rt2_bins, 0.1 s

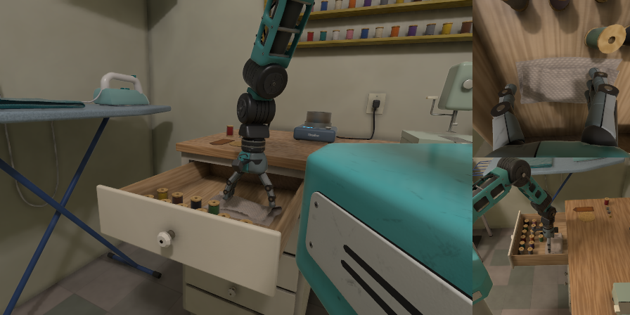R 534 109 688, 0 1 -100, 60 80 1, 106, tips 0 -61 122, 19 60 124, 0 60 124, -19 60 123. Camera -28 276 936, 95 -21 -24, -21 -98 4

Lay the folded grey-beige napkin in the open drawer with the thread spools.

0 131 130 127 128 128 128 41 128 131 128 128 125 128 128 125 128 128 125 128
